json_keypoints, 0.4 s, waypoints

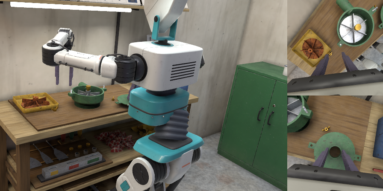R 406 -195 62, 34 2 -94, 4 -100 0, 55. L 544 198 165, 0 -1 -100, -68 -73 1, 57. Base. Camera -802 1047 708, 63 -70 -34, -71 -70 12
{"right": {"points": [365.3, -197.1, 174.5, 404.4, -157.5, 61.7, 407.4, -232.8, 61.5]}, "left": {"points": [544.6, 198.4, 285.3, 518.3, 169.8, 165.5, 570.7, 225.6, 165.1]}, "base": [0.0, 0.0, 0.000]}

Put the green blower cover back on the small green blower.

{"right": {"points": [364.6, -196.9, 177.3, 404.3, -162.3, 64.6, 406.8, -227.5, 64.4]}, "left": {"points": [544.7, 246.7, 283.3, 545.1, 206.2, 163.2, 545.2, 287.8, 163.4]}, "base": [-0.2, 0.0, 0.000]}
